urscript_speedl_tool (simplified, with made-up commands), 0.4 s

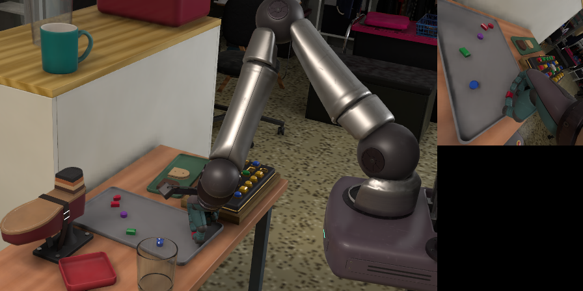R 9 799 1257, 0 100 0, -22 0 98, 9, tips 18 30 106, 18 64 108, 6 44 74, -10 40 66, -22 39 59. Camera 1584, 3 41 91, 100 -8 0

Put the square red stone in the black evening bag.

speedl(in_tool([0.000, 0.000, 0.000, 0.00, 0.00, 0.00]), a=5)
rq_move(252)
set_thumb([0.000, 0.010, -0.002])
set_index([0.003, -0.018, 0.001])
set_middle([0.000, 0.000, 0.000])
set_ring([0.000, 0.000, 0.000])
set_little([0.000, 0.000, 0.000])
